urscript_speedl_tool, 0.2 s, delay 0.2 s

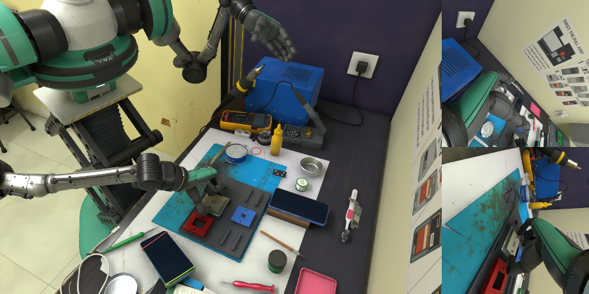R -11 636 509, 54 80 -27, 45 0 89, 34, tips 15 13 109, 15 81 111, 7 43 70, -10 41 60, -21 39 55. L 142 330 795, 3 25 -97, -92 -36 -13, 96, tips 15 12 123, 21 -106 124, 4 -106 125, -13 -107 122, -28 -104 102. Camera 660, 0 66 76, 100 0 0

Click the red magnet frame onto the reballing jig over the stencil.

speedl(in_tool([-0.025, -0.063, -0.044, 0.01, 0.05, -0.01]), a=5) # right
rq_move(164) # right
set_thumb([0.000, 0.000, 0.000]) # right
set_index([0.000, 0.000, 0.000]) # right
set_middle([0.000, -0.001, 0.005]) # right
set_ring([0.001, 0.000, 0.007]) # right
set_little([0.004, -0.001, 0.010]) # right
speedl(in_tool([0.000, 0.000, 0.000, 0.00, 0.00, 0.00]), a=5) # left
rq_move(0) # left
set_thumb([0.000, 0.000, 0.000]) # left
set_index([0.000, 0.000, 0.000]) # left
set_middle([0.000, 0.000, 0.000]) # left
set_ring([0.000, 0.000, 0.000]) # left
set_little([0.000, 0.000, 0.000]) # left
